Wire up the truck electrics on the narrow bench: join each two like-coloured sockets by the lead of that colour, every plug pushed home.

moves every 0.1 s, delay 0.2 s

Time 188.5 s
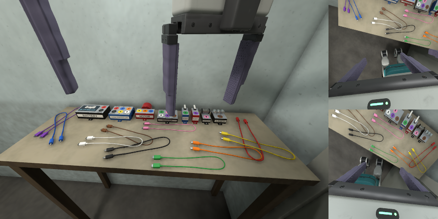C532 R522536302500600500595500532128e592487284 L452521284500600500594500533128e415476222 E482533

hold
R500498500 L500498500
R500493500e500493500 L500492500e500493500
R500485500e500484500 L500485500e500484500
R500479500e500479500 L501480500e500479500
R500475500e499478500 L500475500e501478501
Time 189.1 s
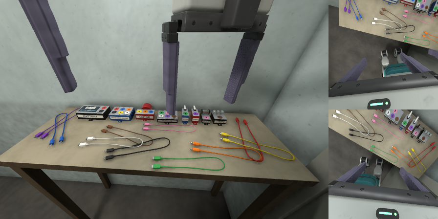C532 R522535302500600500595500532128e592488284 L451521284500600500594500533128e415477222 E482533

R500474500e499478500 L500474500e502478501
R500477500e499479500 L500477500e501479500
R500480500e500480500 L500480500e500480500
R500481500e500480500 L500481500e499480500
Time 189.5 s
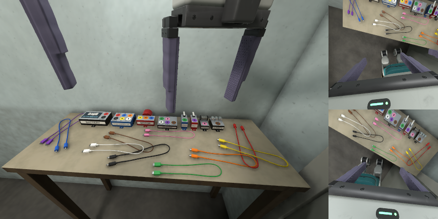C532 R522534302500600500595500532128e592488284 L452519284500600500594500533128e415477223 E482533

R500481500e500480500 L500480500e499480500
R500480500e500480500 L500480500e500480500
R500481500e500480500 L500481500e500480499
R500480500e500480500 L500481500e500480500
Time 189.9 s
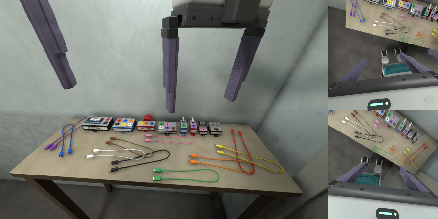C532 R522534302500600500595500532128e592488284 L452519284500600500594500533128e415477223 E482533

R500482500e501480500 L500482500e499480500
R500488500e502482501 L500488500e497482499
L500495500
hold
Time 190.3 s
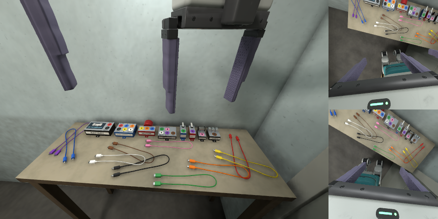C532 R522535302500600500595500532128e592488284 L452520284500600500594500533128e415477223 E482533

hold
L500499500
hold
hold
R500499500 B500500505
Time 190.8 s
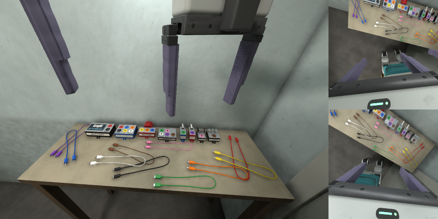C532 R522536302500600500595500532128e592487284 L452521284500600500594500533128e415477223 E482533

B500500515
B500500525
B500500535
R499500500 L499500500 B500500544
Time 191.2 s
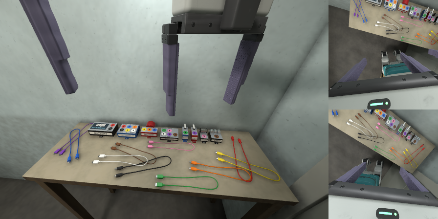C532 R522536302500600500595500532128e593487283 L452521284500600500594500533128e415477223 E482533

B501500553
R499500500 L499500499 B501500560
B500500566
B500500571
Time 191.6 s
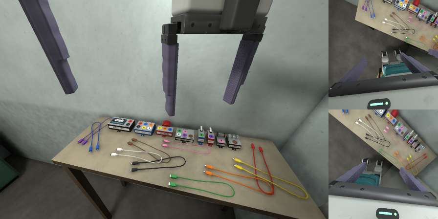C532 R521536302500600500595500532128e594487282 L451521284500600500594500533128e415477225 E482533

B500500575
B501500577
R499500500 B501500578
B501500578
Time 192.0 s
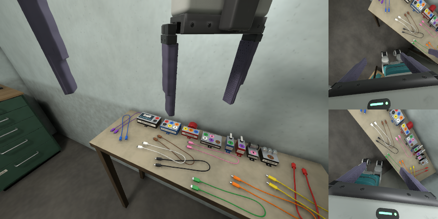C532 R521536302500600500595500532128e594487282 L451521284500600500594500533128e415477225 E482533

B500500577
B500500574
B500500569
B501500563
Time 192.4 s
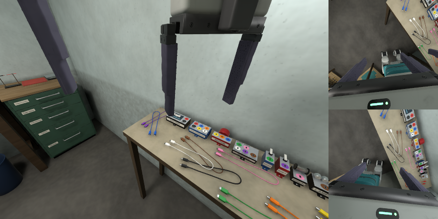C532 R521536302500600500595500532128e594487282 L451521284500600500594500533128e415477225 E482533

B501500556
R501500500 B500500548
B500500540
B500500531
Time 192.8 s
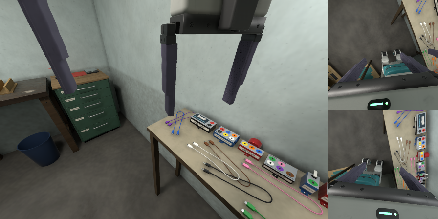C532 R521536302500600500595500532128e593487282 L451521284500600500594499533128e415477224 E482533

B500500521
R501500501 L501500501 B500500510
B504500502
R501500500 B515500499
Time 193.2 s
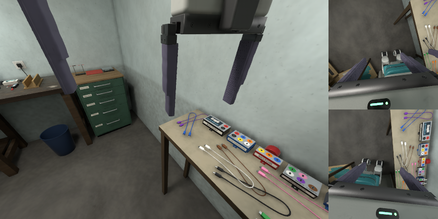C532 R521536302500600500595500532128e592487284 L451521284500600500594500533128e414477223 E482533

B529500498
B541500498
B551500498
B557500498
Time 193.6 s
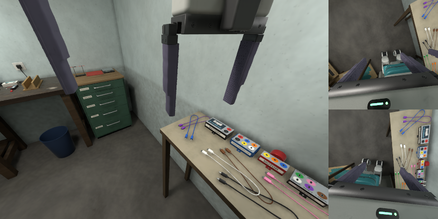C532 R521536302500600500595500532128e593487283 L452521284500600501594500533128e415477221 E482533

B560500498
B558500498
B553500498
B544500498
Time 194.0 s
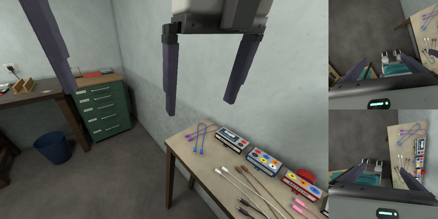C532 R522536302500600500595500532128e593487281 L452521284500600500594500533128e416477219 E482533

B533500498
B519500499
hold
B500500495
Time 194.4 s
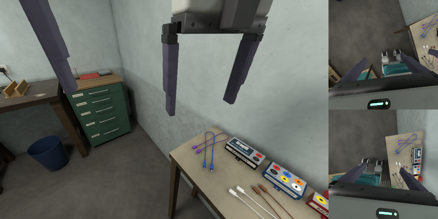C532 R522536302500600499595500532128e593487282 L452521284500600500594500533128e415476221 E482533

B499500487
B501500479
B502500472
R501500500 L501500501 B502500465
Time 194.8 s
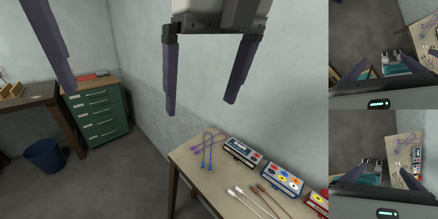C532 R521536302500600500595500532128e591487285 L452521284500600500594500533128e414477222 E482533

B502500457
B503500451
B503500445
B503500439
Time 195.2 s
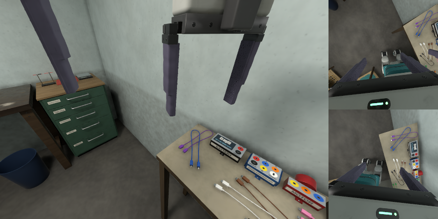C532 R522536302500600500595500532128e591487286 L452521284500600500594500533128e414477221 E482533

R501500500 B503500434
L501500500 B503499430
B503499426
B503500423
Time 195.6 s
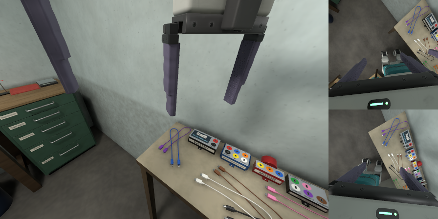C532 R522536302500600500595500532128e590487286 L452521284500600500594500533128e414477220 E482533

B503500421
B504500419
B504500418
B504500418
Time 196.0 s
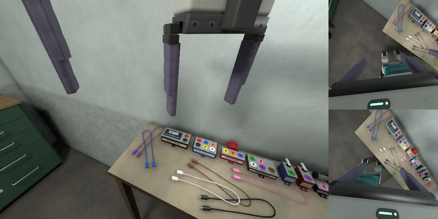C532 R522536302500600500595500532128e590487287 L452521284500600500594500533128e415477220 E482533

B503499419
B503499421
B503500423
B504500426
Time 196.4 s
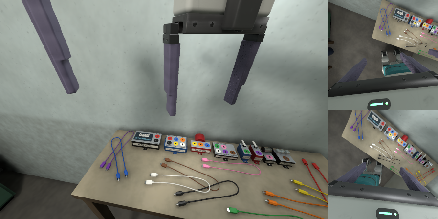C532 R522536302500600500595500532128e590487286 L452521284500600500594500533128e414477220 E482533

B503500430
B503500434
B503500439
B502500444
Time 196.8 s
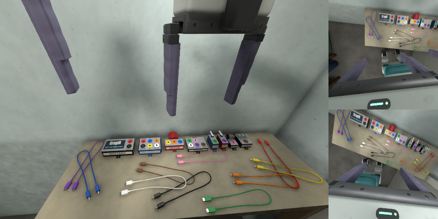C532 R522536302500600500595500532128e591487286 L452521284500600500594500533128e415477220 E482533

B502500451
B502500457
R499500500 B502500464
L499500500 B501500471
